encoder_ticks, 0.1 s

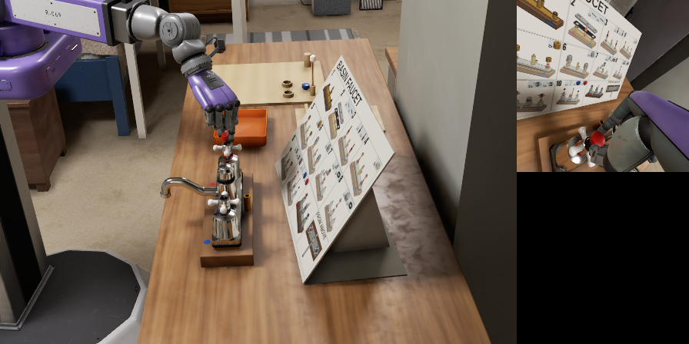R joints 23 88 21 -17 -53 26, 604 -268 154, 0 -4 -100, 72 -69 3, 1, tips 15 32 122, 16 63 122, 7 32 70, -8 28 64, -17 31 56. Torso joints 708. Camera 832 -1480 824, -11 84 -53, 99 11 -4
2308,3051,21,1851,1446,2348,1,15,32,122,16,63,122,7,32,70,-8,28,64,-17,31,56,708

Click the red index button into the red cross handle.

2308,3048,22,1850,1449,2350,0,16,45,117,18,51,119,7,32,70,-8,28,64,-17,31,57,708
